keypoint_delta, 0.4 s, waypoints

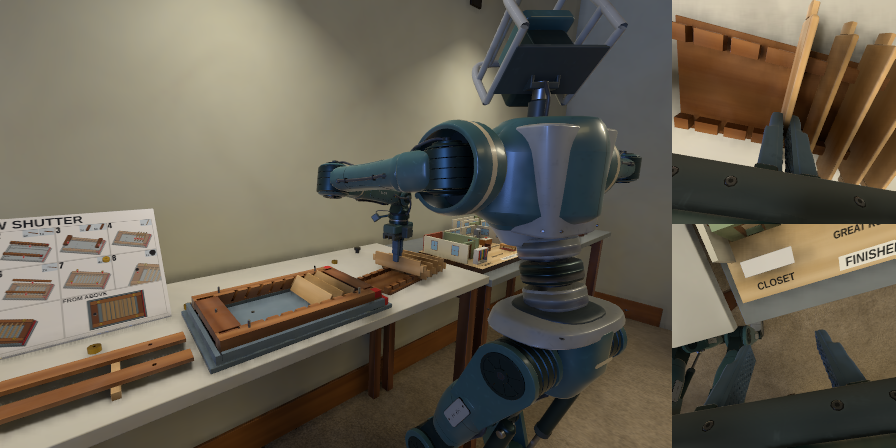R 621 226 1129, 0 100 0, 84 0 54, 63. L 209 314 1024, 0 100 0, 71 0 71, 5. Base. Camera 388, 0 19 98, 100 0 0

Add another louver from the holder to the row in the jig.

R500501500 L474447477498498510514500510 B500500500
